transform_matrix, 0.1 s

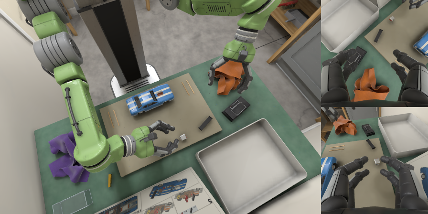R 634 14 100, 9 81 -57, 99 -13 -3, 27, tips 18 -21 147, 18 22 146, -18 22 146, -18 -21 146. L 550 273 142, 45 -37 -81, -70 -72 -6, 86, tips 18 51 146, 18 -51 146, -18 -51 146, -18 51 146. Base. Camera 709 -37 643, -33 11 -94, 40 91 -3
right matrix: 0.097 0.991 0.087 0.634 0.567 -0.127 0.814 0.014 0.818 -0.030 -0.574 0.100; gripper: 0.027; thumb: 0.018 -0.021 0.147; index: 0.018 0.022 0.146; middle: -0.018 0.022 0.146; ring: -0.018 -0.021 0.146
left matrix: 0.562 -0.696 0.447 0.550 -0.591 -0.716 -0.372 0.273 0.579 -0.055 -0.814 0.142; gripper: 0.086; thumb: 0.018 0.051 0.146; index: 0.018 -0.051 0.146; middle: -0.018 -0.051 0.146; ring: -0.018 0.051 0.146
base: 0.000 0.000 0.000

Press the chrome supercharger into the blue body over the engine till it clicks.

right matrix: 0.023 0.999 0.028 0.645 0.533 -0.036 0.846 0.055 0.846 -0.005 -0.533 0.094
left matrix: 0.557 -0.611 0.563 0.554 -0.449 -0.792 -0.414 0.316 0.699 -0.022 -0.715 0.147; ring: -0.018 0.050 0.146
